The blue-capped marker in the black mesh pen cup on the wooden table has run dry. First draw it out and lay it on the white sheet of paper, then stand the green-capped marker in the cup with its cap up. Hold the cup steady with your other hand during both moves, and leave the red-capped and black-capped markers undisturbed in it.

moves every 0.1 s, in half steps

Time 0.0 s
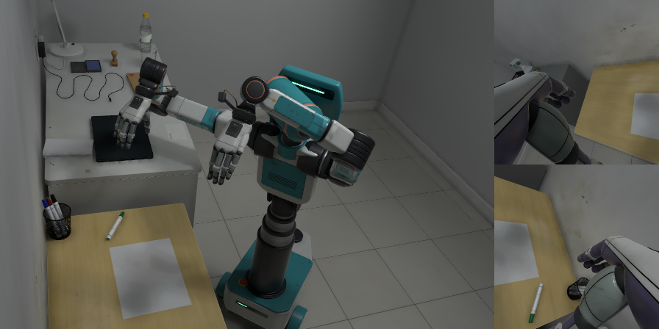C536 R442724583500600500456500410093t515490622i521603619m504605623r487605619l472601598e450733663 L511694515500600500544500590093t515510622i521397619m504395623r487394619l472398598e599677527

hold
R502496501 L501496502
R501486502e501488502 L501486502e494502492
R501474502e503476505 L501474502e489500489
R501466502e504462507 L501466502e488490491
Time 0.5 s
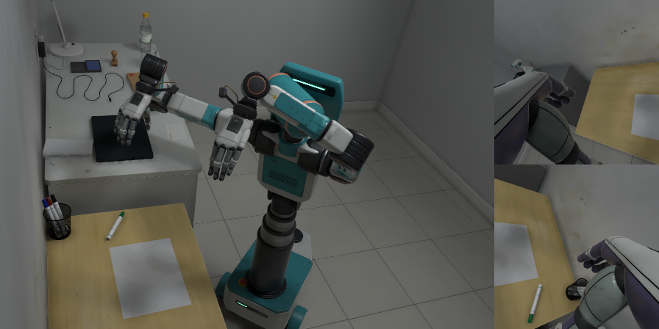C536 R442720583500600500456500410093t515490622i521603619m504605623r487605619l472601598e450730663 L511690515500600500544500590093t515510622i521397619m504395623r487394619l472398598e597676526

R501458502e505452512 L501458502e489480495
R501450502e507442514 L501450502e489474501
R502442501498500501500e509432515 L501444502e486472505
R501448498e509436513 L502446501498500501500e488470505
R500458500500500500500e508446510 L500458500e495472503
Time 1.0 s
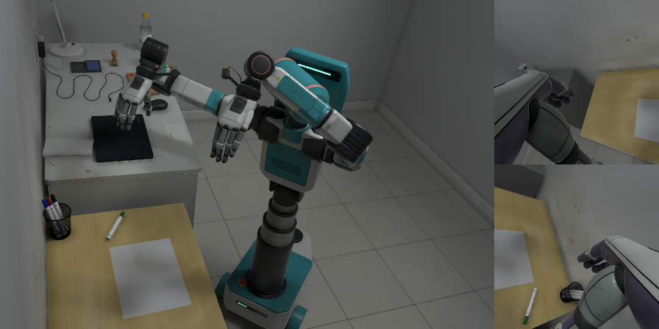C536 R442706583499600499456499410093t515490622i521603619m504605623r487605619l472601598e452713667 L511676516499600499544501590093t515510622i521397619m504395623r487394619l472398598e594669526

R501460502e506452510 L500462500500500500500e495472503
R502458501e506448510 L500458500e493470504
R500460500e506448510 L502460501e495468505
R500460500e508448510 L502462501e495470505
R500464500e506454510 L500464500e495472503
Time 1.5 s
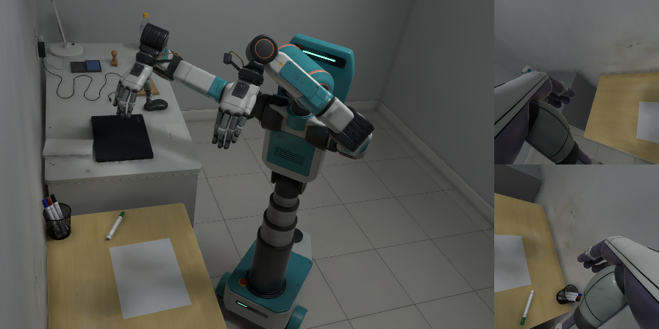C536 R442695583500600499456499410093t515490622i521603619m504605623r487605619l472601598e454699670 L511665515500600500544501590093t515510622i521397619m504395623r487394619l472398598e593661527

R500462500e506452510 L500464500e493472502
R500460500e506448510 L499460502e493470504
R500458500e508446510 L500458500e493468504
R502460501e506448510 L500460500e495468503
R502460501e506446508 L500460500e495468503
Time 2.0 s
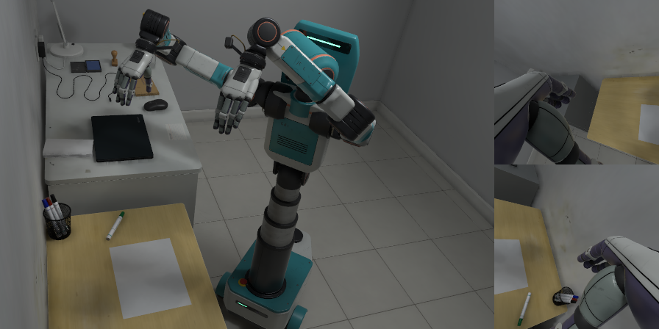C536 R442684583500600499456499410093t515490622i521603619m504605623r487605619l472601598e456684673 L511654515500600500544501590093t515510622i521397619m504395623r487394619l472398598e591653528

R500460500e506446508 L502460501e493470504
R500462500e507452506 L502464499e493474502
R500466500500500500500e505456505 L500466500e491476502
R500464500e506450508 L498464499e489474503
R500464500e506452508 L500466500e489476501
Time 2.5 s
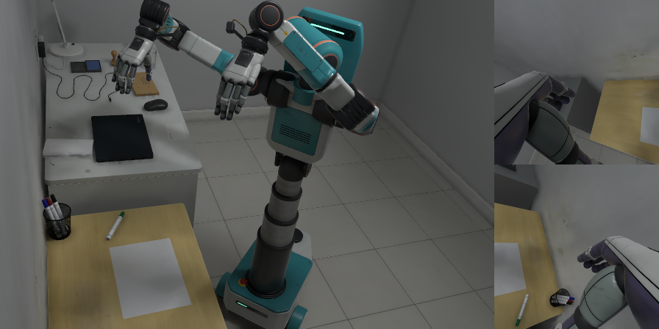C536 R442674583500600500456500410093t515490622i521603619m504605623r487605619l472601598e458670675 L511644515500600500544501590093t515510622i521397619m504395623r487394619l472398598e589645529

R500472500500500500500e503462505 L502474499e490484497
R500484500e499476504 L501484498e489494495
Le491502496
R500498500 L499500502501500498500
hold
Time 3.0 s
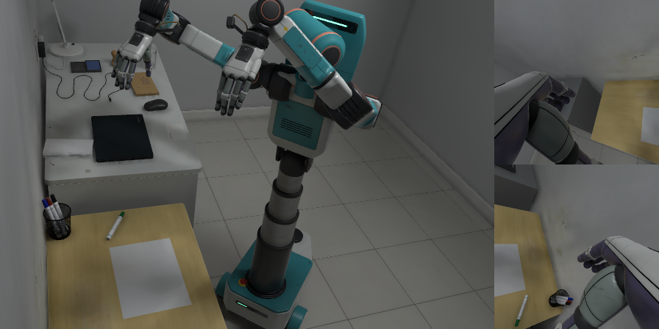C536 R442672583500600500456500410093t515490622i521603619m504605623r487605619l472601598e458665676 L511642515500600500544500590093t515510622i521397619m504395623r487394619l472398598e587644528

L502496501
hold
R500500500500502500500
R491510496496506499500
R480524491492512498500
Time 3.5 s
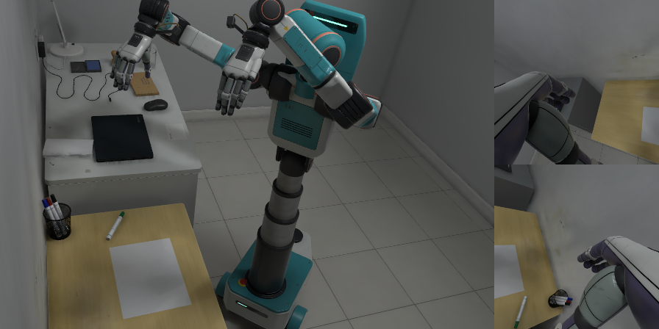C536 R441673582500600498453498412093t515490622i521603619m504605623r487605619l472601598e458666676 L511642515500600500544500590093t515510622i521397619m504395623r487394619l472398598e587644528

R465542484488520497500
R454558479484528498500
R448568476482532497500e479634455
R447574474482532497500
R450578478482532497500
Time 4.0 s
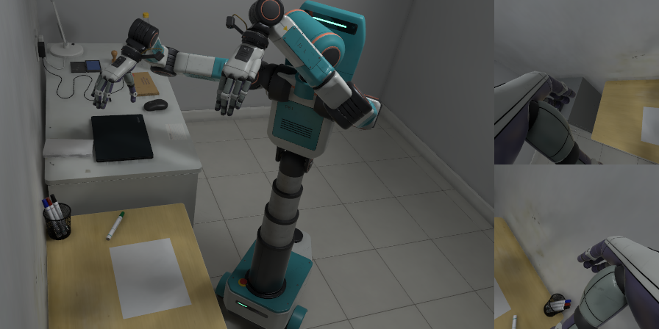C536 R429689576501599484433489427093t515490622i521603619m504605623r487605619l472602598e453694667 L511642515500600500544500590093t515510622i521397619m504395623r487394619l472398598e587644528

R451578483482532497500
R453580483482534497500
R455584484482534497500
R456586486482532497500
R459588489482532497500
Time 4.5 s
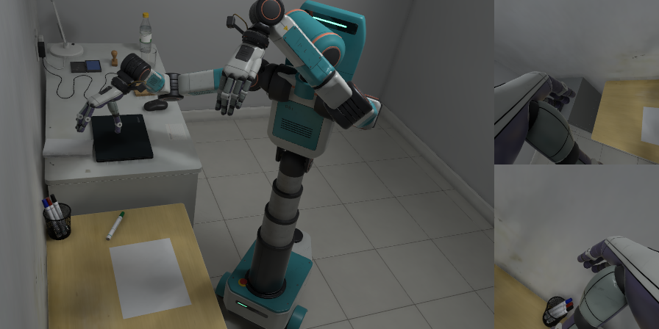C536 R414714570496594465412480456093t515490622i521603619m504605623r487605619l472602598e459718663 L511642515500600500544500590093t515510622i521397619m504395623r487394619l472398598e587644528

R463588492482534497500
R467590493482534497500
R469590494482532497500
R472590497482532497500e547562488
R475588502482534497500e549560486
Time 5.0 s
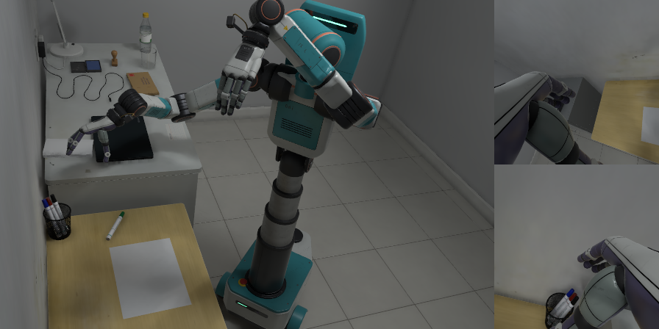C536 R405738568487587452403479489093t515490622i521603619m504605623r487605619l472602598e470737660 L511642515500600500544500590093t515510622i521397619m504395623r487394619l472398598e587644528

R477588502480534499500
R481588503480532497500
R482584506482532497500
R483582508482534497500
R485582509482534497500e555544463
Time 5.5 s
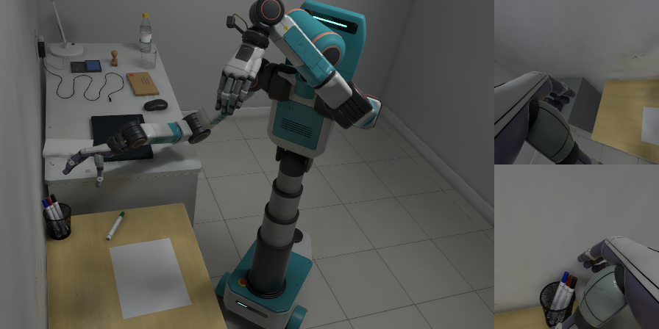C536 R399760569474579444404483520093t515490622i521603619m504605623r487605619l472602598e486753652 L511642515500600500544500590093t515510622i521397619m504395623r487394619l472398598e587644528

R487580511482532497500e551538462
R489578511482532497500e552534458
R491578512480534497500e552530454
R491574512480534497500
R492572514482532497500
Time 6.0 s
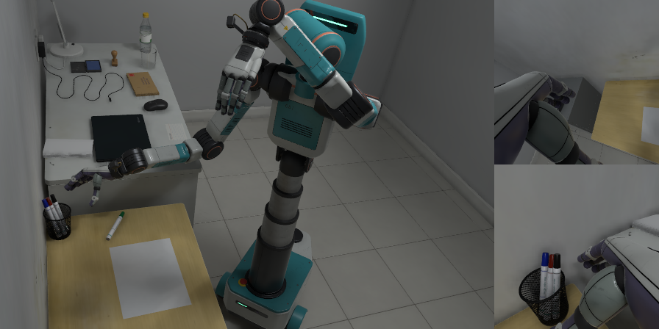C536 R395783572457568441416494554093t515490622i521603619m504605623r487605619l472602598e499762640 L511642515500600500544500590093t515510622i521397619m504395623r487394619l472398598e587644528

R494566513484530498500
R499550510488522497500
R498532506492514498500
R499514504496508499500
R499502502
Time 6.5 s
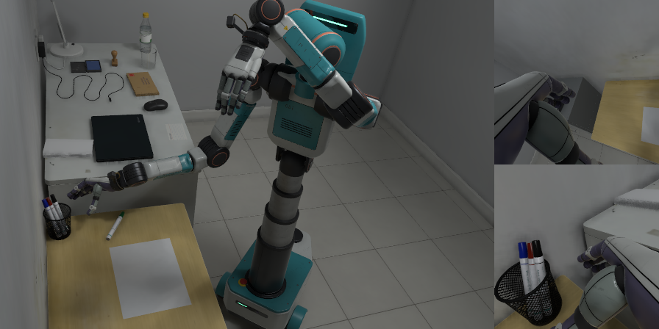C536 R394793574450564442425500566093t515490622i521603619m504605623r487605619l472602598e505764631 L511642515500600500544500590093t515510622i521397619m504395623r487394619l472398598e587644528

hold
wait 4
R500496500
hold
hold
R500502500
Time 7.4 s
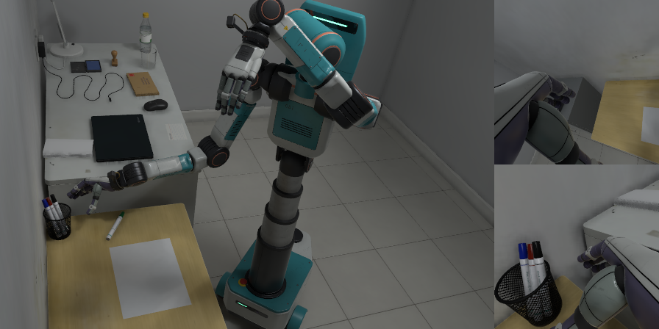C536 R394793574449564443425500566093t515490622i521603619m504605623r487605619l472602598e505764631 L511642515500600500544500590093t515510622i521397619m504395623r487394619l472398598e587644528

R495508495
R489514487
R478522474
R468528463
R463524459e458472456
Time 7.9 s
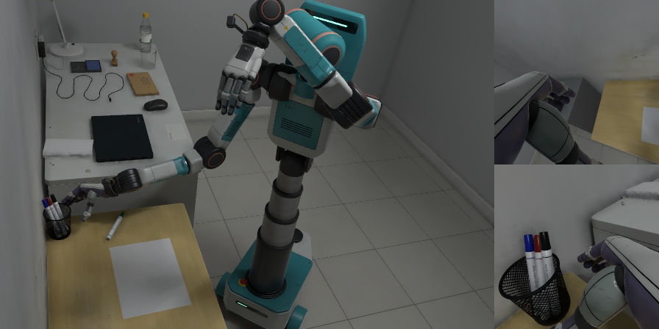C536 R390797570450564442425500566093t515490622i521603619m504605623r487605619l472602598e501761625 L511642515500600500544500590093t515510622i521397619m504395623r487394619l472398598e587644528

R462516457e454468455
R467508462e460466456
R471504468e465468462
R479500478
R489500487
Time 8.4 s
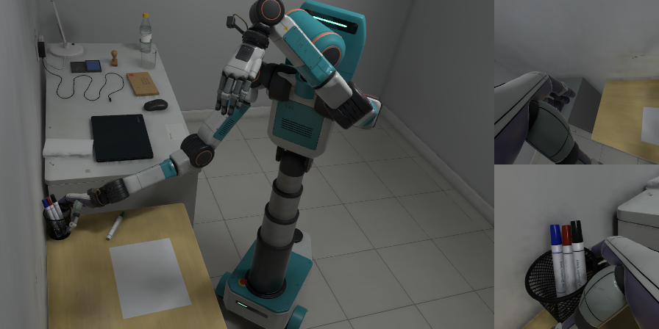C536 R381801559450564442425500566093t515490622i521603619m504605623r487605619l472602598e490752614 L511642515500600500544500590093t515510622i521397619m504395623r487394619l472398598e587644528

R495498495
hold
hold
hold
hold
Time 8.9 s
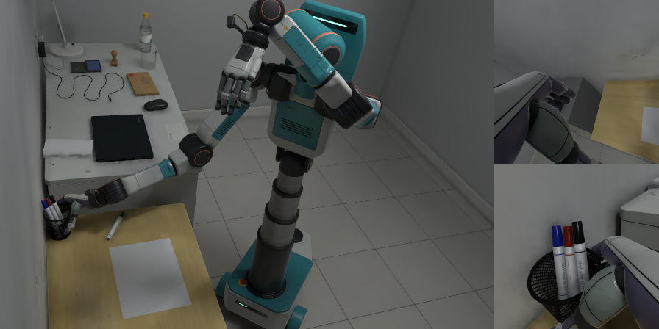C536 R380801558450564443425500566093t515490622i521604619m504605623r487605619l472602598e489751613 L511642515500600500544500590093t515510622i521397619m504395623r487394619l472398598e587644528

hold
Rt500503500i500497501m500497500r500497500l500498501
Rt500505500i500496501m500495500r500495500l500497502
Rt500505500i500496501m500495500r500495500
Rt500505500m500495500r500496500
Rt500505500m500495500r500496500l500497501
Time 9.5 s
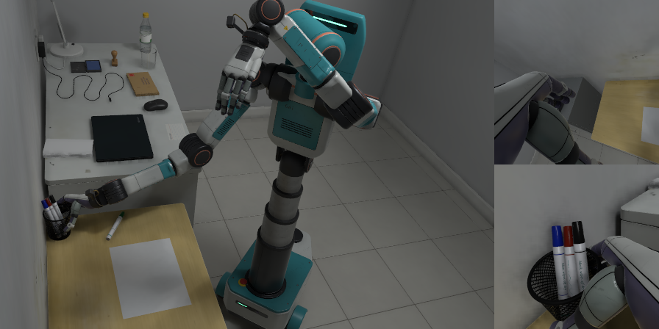C536 R380801558450564443425500566088t515496622i521599620m504599623r488600620l472599600e489751613 L511642515500600500544500590093t515510622i521397619m504395623r487394619l472398598e587644528

Rt500505500m500495500r500496500l500497502
Rt500505500i500498501m500495500r500496500l500498501
Rt500499500i500495502m500495500r500496500l500501500
Ri500504499m500495500r500496500l500498501
Rm500495500r500496500l501496502
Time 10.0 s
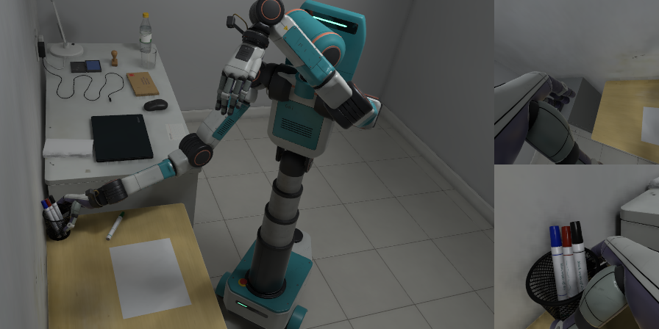C536 R380801558450564443425500566083t515497622i521600620m504591623r488592620l472595602e489751613 L511642515500600500544500590093t515510622i521397619m504395623r487394619l472398598e587644528

Rm500495500r500496500
Rt500503501i500498501m500499500r500499500l500497501
Rt500511501i500493502m500498500
Rt500519501i500490503m500497500
R500496500t500520500i500491502m500494500
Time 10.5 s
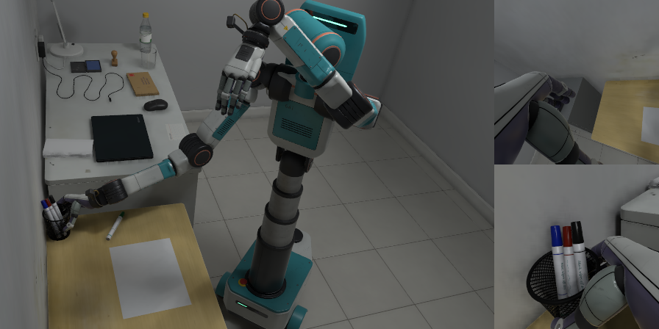C536 R380801558450564442425500566079t515500623i521598621m504590623r488591620l472591603e489751613 L511642515500600500544500590093t515510622i521397619m504395623r487394619l472398598e587644528

R500488500m500493500l500499500
R504476501i500494501m500492499r500499500
R509464504t502518499i500495501
R527460509
R550464515
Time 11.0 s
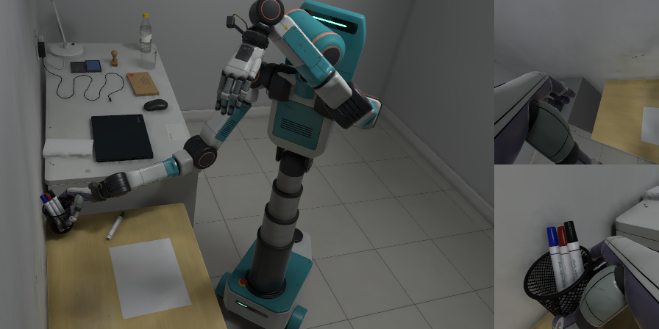C536 R384793559450565443425500566076t515503622i521596621m504591623r488590620l472590603e493755616 L511642515500600500544500590093t515510622i521397619m504395623r487394619l472398598e587644528

R569470522t501515500m501490500
R578476527499500502500t500520498i500490502m501484499r500498500l500499501e554538562
R584482528r500495500l500496502e543532580
R585488529e539524581
R588494527e535518580
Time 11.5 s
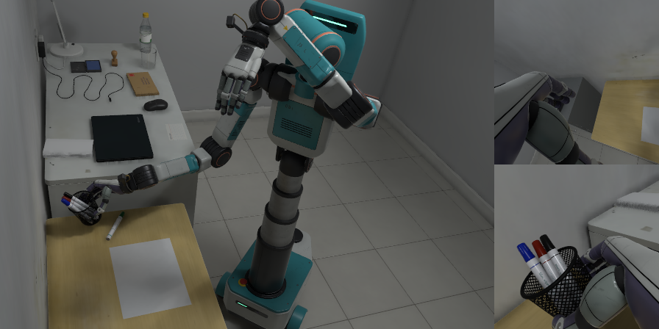C536 R407788567449564443425500566074t515503622i521593622m504590623r488587620l472587605e508764633 L511642515500600500544500590093t515510622i521397619m504395623r487394619l472398598e587644528

R588498527e538514574
R587502529e534508573
R587504529e543506565
R587506531e541502565
R587510531t500521498i500494501l500499500e536496566
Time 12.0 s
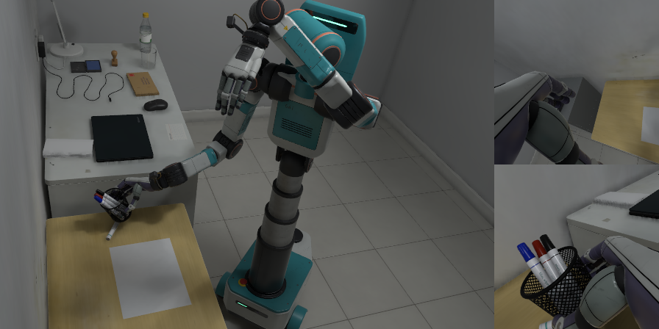C536 R431789575449564443425500566074t515503622i521593622m504590623r488587620l472586605e519767652 L511642515500600500544500590093t515510622i521397619m504395623r487394619l472398598e587644528

R585512531e528492565
R584514533e529488563
R583516532e535488557
R581518532e531486554
R569522527e521486547
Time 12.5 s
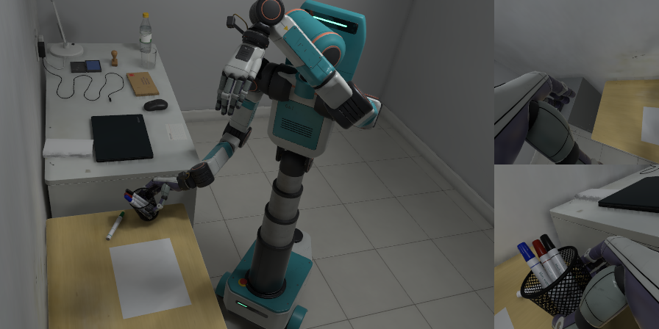C536 R454793584449564443425500566074t515503622i521594622m504590623r488587620l472585605e527764669 L511642515500600500544500590093t515510622i521397619m504395623r487394619l472398598e587644528

R548528521e517490529
R527532513
R511530505
R502522501
R500520500t497520498
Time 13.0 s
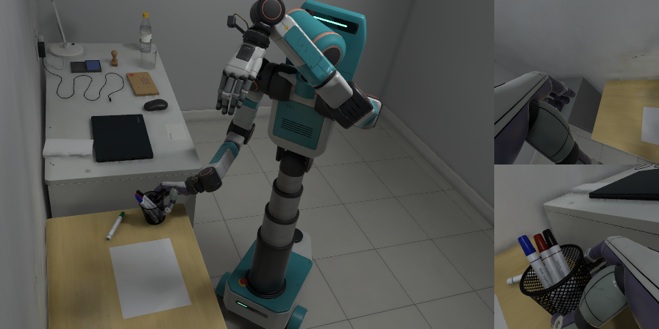C536 R459799586449564442425499566074t518504622i521594622m505590623r488586620l472585605e531762673 L511641515500600500544500590093t515510622i521397619m504395623r487394619l472398598e587644528

hold
R499506498t496520498r500498500
hold
hold
Rr500498500
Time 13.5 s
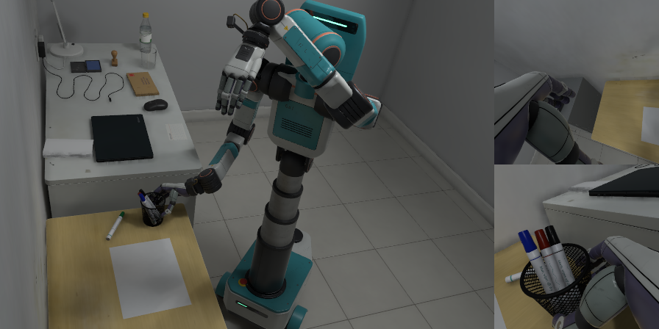C536 R459801586449564442425500566073t516504622i521594622m505590623r488584620l472585605e531763673 L511642515500600500544500590093t515510622i521397619m504395623r487394619l472398598e587644528

Rt499510500i500497501m500493500r500499500
R499500502t501499500i500501500m500501500r500501500 L499500502
Rr500502500 Le506492502
R501500502t500499500m500501500r500502500l500501500 L498502501
Rt500499500i500501500m500501500r500502500l500502499 Le510490501
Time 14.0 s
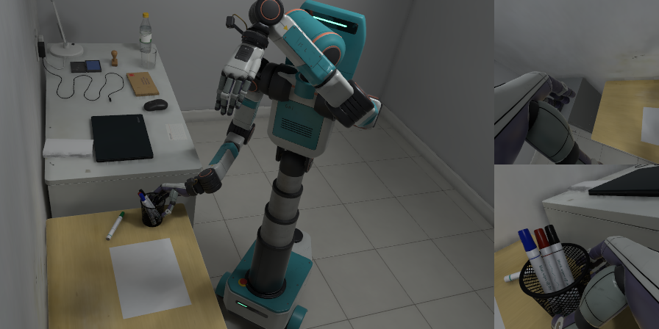C536 R459801587449564442425500566076t516503622i521596621m504591623r488585620l472586605e531763673 L511642515500600500544500590093t515510622i521397619m504395623r487394619l472398598e588643529

R502498501t500498500m500502500r500502500 L500502500
R501498502t500494500i500505499m500506500r500506500l500505498 L500500500e510490503
R501498502t500491500i500507498m500510500r500510500l500509497 Le510490503
R501498502t499489500m500511500r500518500l500512495 L499500502
R501498502t499493500m500508500r500514500l500510496 Le508492502
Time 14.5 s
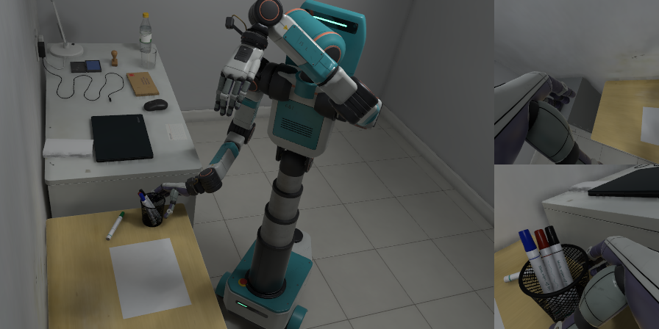C536 R459801587449564443425500566093t515491622i521603619m504603623r488601620l472597601e532762673 L510643515500600500544500590093t515510622i521397619m504395623r487394619l472398598e590640529

R508498508 L498502499
R516494517r500502499 L500500500e510490503
R522492525l500501499 L499502502e509488504
R527490532 Le509490504
R528488534 L499500502
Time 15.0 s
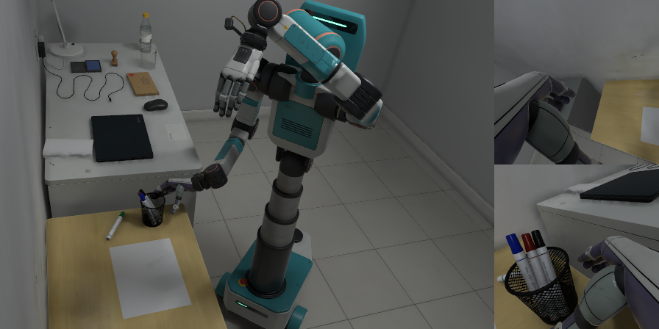C536 R465799593449564443425500566093t515490622i521604619m504605623r488605619l472601599e535760679 L510643515500600500544500590093t515510622i521397619m504395623r487394619l472398598e592638530

R529482532e516480535 L499500502e508490502
R526476528 L498506501501500502500e510492501
R522470525 L493510502503502505500e509498496
R518468519 L482530506506504508500e508506492
R511466513502496499500 L466558512510506511500e503524482
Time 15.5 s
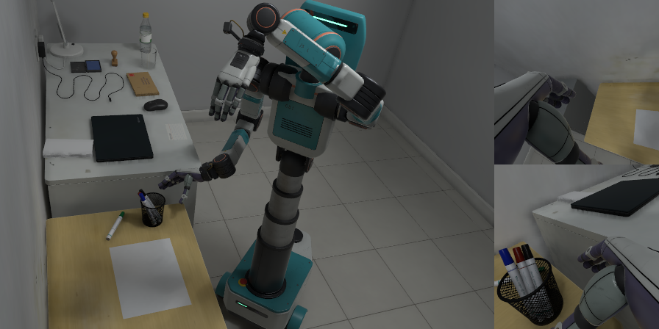C536 R471792600450564442425500566093t515490622i521604619m504605623r488605619l472601599e539755687 L507648516496600503546499589093t515510622i521397619m504395623r487394619l472398598e594637529

R498468506503494495500 L453578514511506513500e494542476
R487472494506490493500 L448586517512506516500
R477476486508486492500 L450590518512506516500
R470478480509484490500 L454588519510508515500
R467480475509482490500 L453590521511508513500
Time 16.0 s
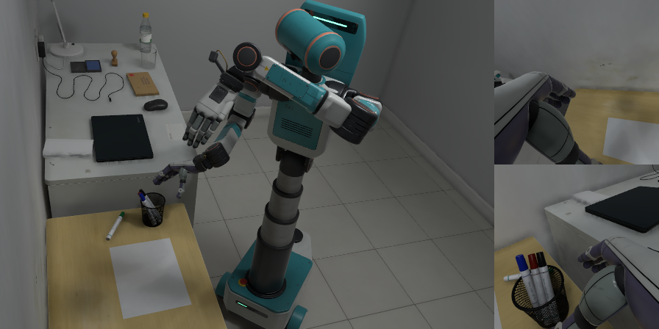C536 R466785597462572442417502556093t515490622i521604619m504605623r488605619l472601599e531754689 L492673522483597515552496585093t515510622i521397619m504395623r487394619l472398598e591651522

R465480476509480488500e427496495 L456590519511506513500
R465478476509482488500e423492494 L458592520511506513500
R465478476509482488500 L461594523511506513500
R466480479509480488500 L465594524510506515500e495562488
R468480481509480490500 L465594524510506515500
